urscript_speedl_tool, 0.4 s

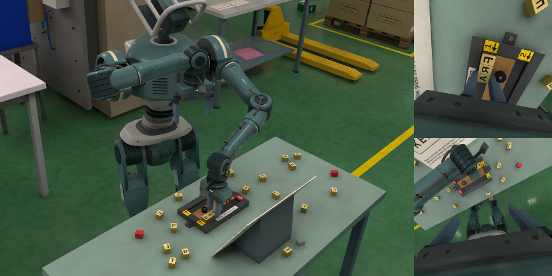R -4 794 1442, 0 100 0, -86 0 -51, 110. L 87 1126 1346, 0 100 0, -72 -1 69, 25. Base. Camera 1163, 3 52 85, 100 -6 0

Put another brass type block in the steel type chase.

speedl(in_tool([0.000, 0.000, 0.000, 0.00, 0.00, 0.00]), a=5) # right
rq_move(0) # right
speedl(in_tool([-0.002, 0.001, -0.006, 0.00, 0.00, 0.00]), a=5) # left
rq_move(162) # left
set_base([0.000, 0.000, 0.000])
